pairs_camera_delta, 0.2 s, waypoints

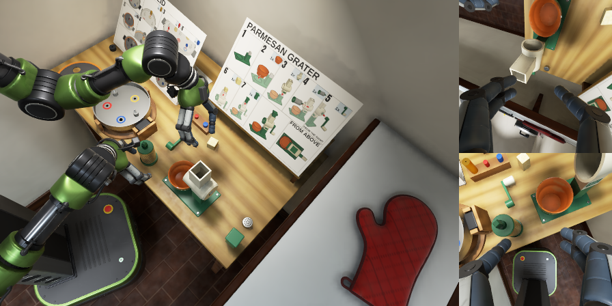R -271 33 865, 29 23 93, 48 80 -35, 79, tips 0 -49 146, 12 48 147, -12 47 147. L -74 -49 777, 13 87 48, 61 -45 65, 60, tips 0 39 146, 12 -38 146, -12 -38 147. Camera 961, 10 -43 -90

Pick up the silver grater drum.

R: position x=-20 y=-49 z=+31 rotation rx=+1.8 ry=-5.8 rz=-10.9 grip=+1 thumb thumb_x=+0 thumb_y=+0 thumb_z=+0 index index_x=+0 index_y=+0 index_z=+0 | L: position x=+11 y=-55 z=+20 rotation rx=-15.7 ry=-6.8 rz=-1.3 grip=+1 thumb thumb_x=+0 thumb_y=+0 thumb_z=+0 index index_x=+0 index_y=+0 index_z=+0 middle middle_x=+0 middle_y=-1 middle_z=+0
